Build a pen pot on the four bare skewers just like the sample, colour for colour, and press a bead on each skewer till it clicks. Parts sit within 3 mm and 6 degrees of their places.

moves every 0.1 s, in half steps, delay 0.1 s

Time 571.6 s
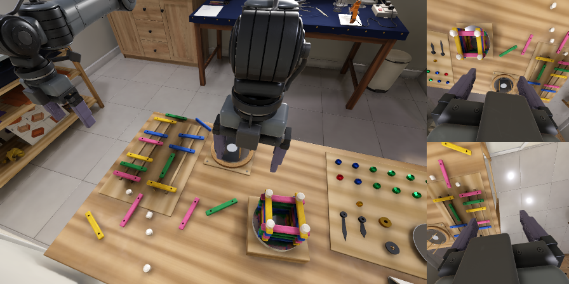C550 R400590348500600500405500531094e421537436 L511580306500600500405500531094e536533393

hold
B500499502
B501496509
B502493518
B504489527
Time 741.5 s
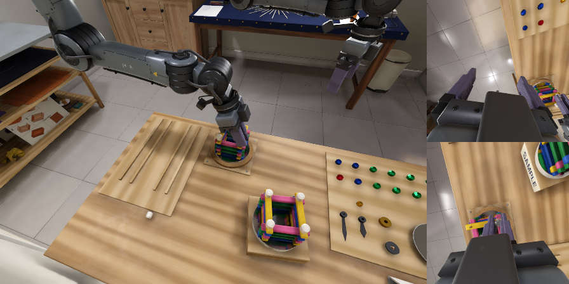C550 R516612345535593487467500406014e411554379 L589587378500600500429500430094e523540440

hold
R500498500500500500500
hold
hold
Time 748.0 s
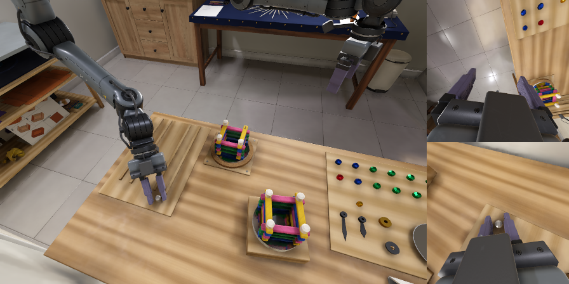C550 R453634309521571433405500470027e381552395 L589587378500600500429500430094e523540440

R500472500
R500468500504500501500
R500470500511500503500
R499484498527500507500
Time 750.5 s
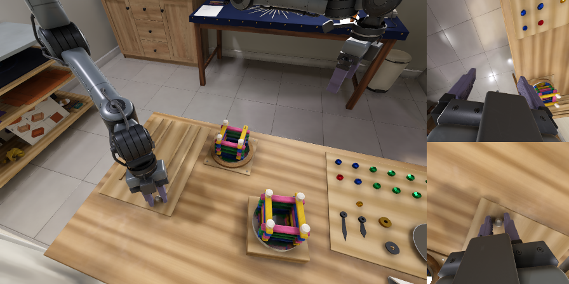C550 R453636310506598481404500471027e395555388 L589587378500600500429500430094e523540440

hold
hold
hold
hold
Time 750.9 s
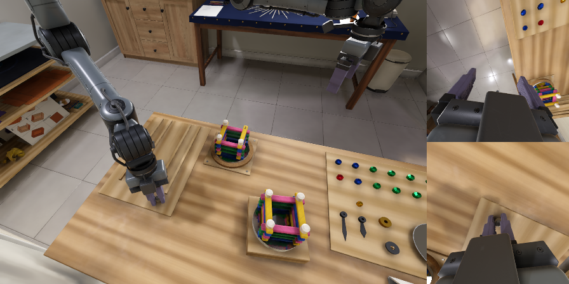C550 R453636310506598481404500471015e395555388 L589587378500600500429500430094e523540440

hold
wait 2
R510482508500494500500
R523460517500488500500
R542438532500482500500
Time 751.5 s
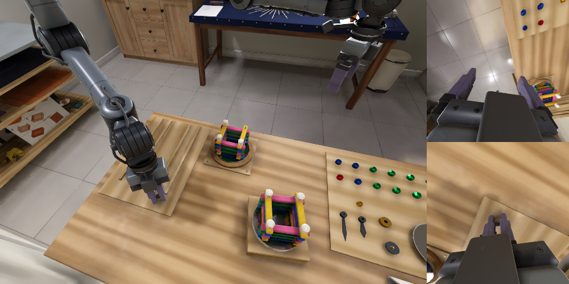C550 R455633311506598481405500468014e395555388 L589587378500600500429500430094e523540440

R562420546500474500500
R577420556500466500500
R587428562500460500500
R592442567500458500500
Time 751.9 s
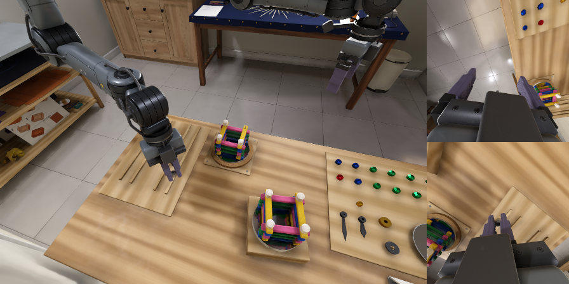C550 R469616322510598482415500448014e391554387 L589587378500600500429500430094e523540440

R597452572502458499500
R600464573502456499500
R600476575500454500500
R601488577500454500500
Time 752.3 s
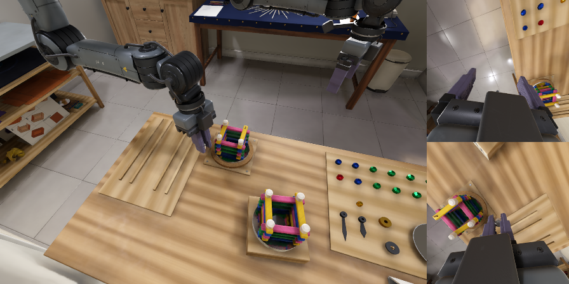C550 R490607338515598487437499423014e397555382 L589587378500600500429500430094e523540440

R601498577502454499500
R600508575501456498500
R593514571501458498500
R570516554500468500500
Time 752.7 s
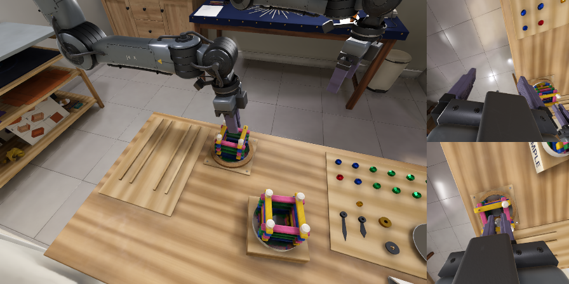C550 R513607355519598493467500406014e412554381 L589587378500600500429500430094e523540440

R544514534500480500500
R519508516502490499500
hold
hold
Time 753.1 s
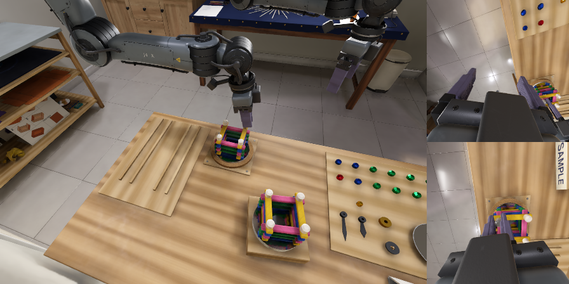C550 R521609362520598496480500402014e421552381 L589587378500600500429500430094e523540440

hold
R501504498
R501508498
R500510500
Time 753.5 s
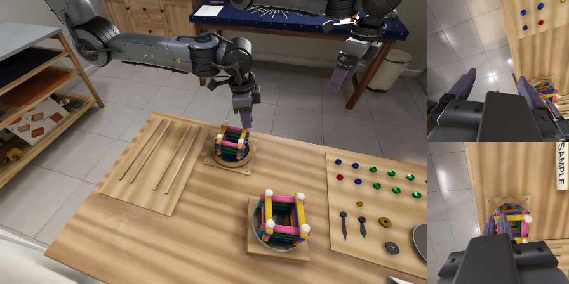C550 R521610361520598496480500402014e421552381 L589587378500600500429500430094e523540440

R500510500
R500506500
hold
R500500500
hold
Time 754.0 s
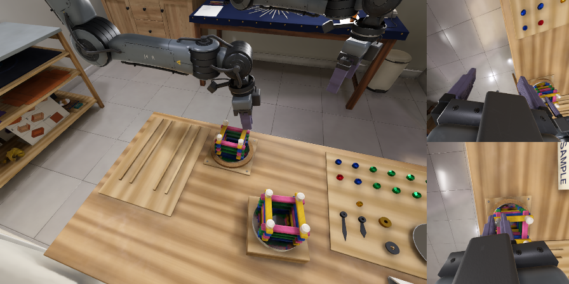C550 R521612361520598496480500402014e422552381 L589587378500600500429500430094e523540440

R500502500
R500506500
R500508500
R500510500
R500512500498500501500
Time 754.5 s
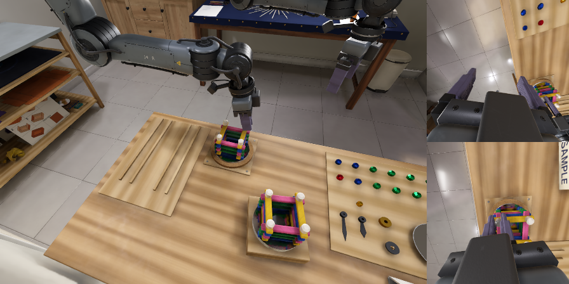C550 R521613361520598496480500402014e422552381 L589587378500600500429500430094e523540440

R500514500
R498518501
R498524501
R500498500
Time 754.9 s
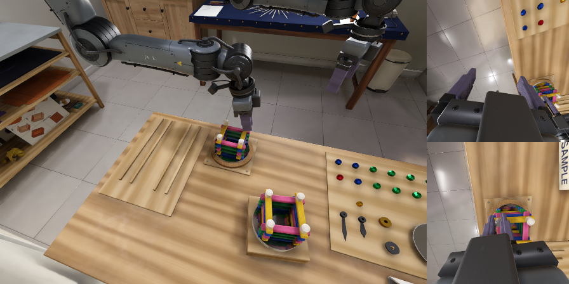C550 R521613361520598495480499402014e422552381 L589587378500600500429500430094e523540440

hold
hold
hold
hold
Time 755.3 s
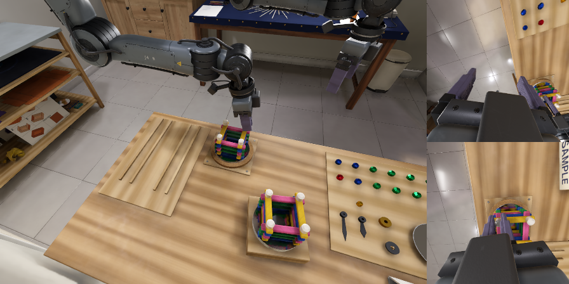C550 R521613362520598495480499402014e422552381 L589587378500600500429500430094e523540440

R500498500
R498498501500500500513
hold
hold
hold
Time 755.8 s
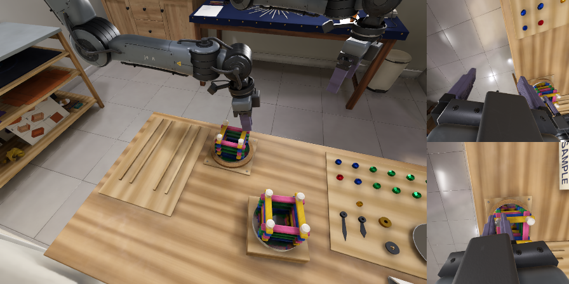C550 R521613362520598495480500402020e421552381 L589587378500600500429500430094e523540440

R498496501
R498484507501500502500
R493470522502500506500
R485456552503500512500
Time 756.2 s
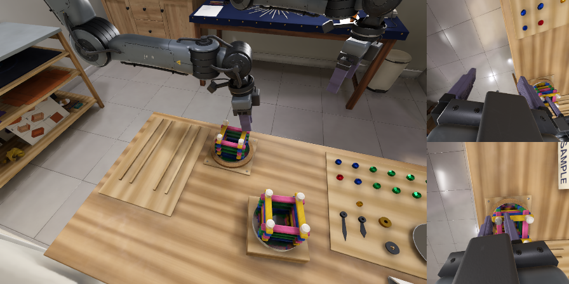C550 R521611362519598496480500402027e421552381 L589587378500600500429500430094e523540440

R473454579505500517500
R469466593505500519500
R470480591505500519500
R477494568504500515500
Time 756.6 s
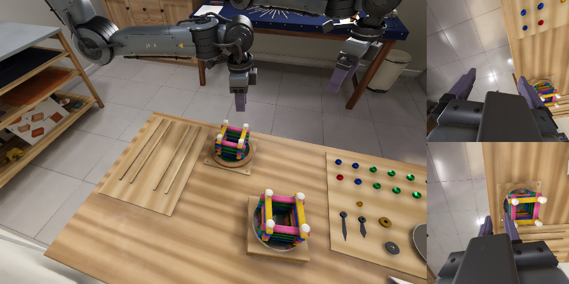C550 R516602377508600498480500402027e421552384 L589587378500600500429500430094e523540440

R486502541503500510500
R494502516502500506500
R499500504
hold
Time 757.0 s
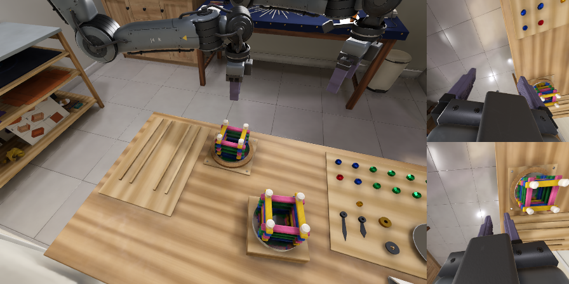C550 R512602388500600500480500402027e422552387 L589587378500600500429500430094e523540440

hold
hold
hold
hold
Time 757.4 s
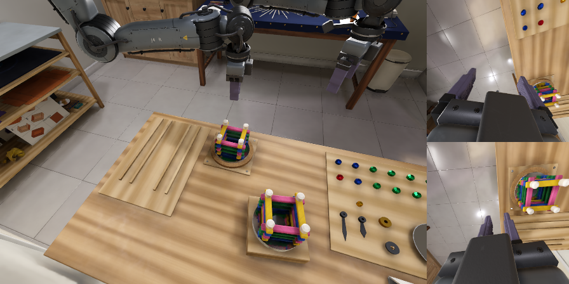C550 R512602388500600500480500402027e422552387 L589587378500600500429500430094e523540440

hold
hold
hold
hold
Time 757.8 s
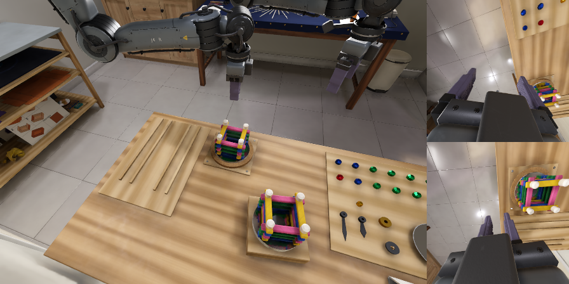C550 R512602388500600500480500402027e422552387 L589587378500600500429500430094e523540440

done
